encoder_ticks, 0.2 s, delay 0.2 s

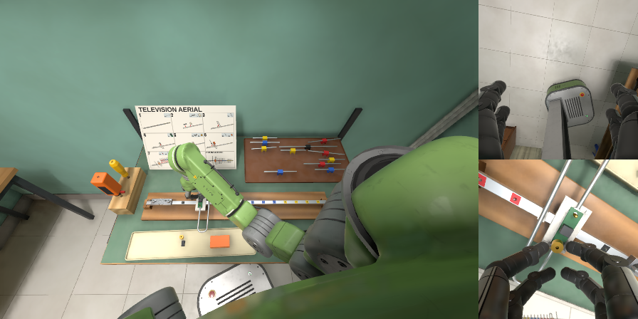R joints -26 -4 38 80 122 143 52, 466 -19 81, 7 0 -100, -11 99 0, 20, tips 19 -19 147, 18 18 147, -18 10 144, -18 -12 144. L joints 100 -30 74 73 69 -158 132, 19 541 134, 0 0 -100, 96 -28 0, 126, tips 18 74 147, 18 -74 147, -18 -74 147, -18 74 147. Torso joints 798. Base. Head -25 55. Camera 97 -29 774, 52 -24 -82, -42 -91 0
1756,2006,2485,2955,3435,3680,2644,20,19,-19,147,18,18,147,-18,10,144,-18,-12,144,3188,1706,2887,2876,2828,253,3550,126,18,74,147,18,-74,147,-18,-74,147,-18,74,147,798,0,0,2048,1764,2675

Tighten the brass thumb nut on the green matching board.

1757,1991,2517,2930,3455,3660,2587,20,19,-18,147,18,17,147,-18,17,147,-18,-17,147,3188,1706,2888,2876,2828,253,3550,126,18,74,147,18,-74,147,-18,-74,147,-18,74,147,798,0,0,2048,1764,2674
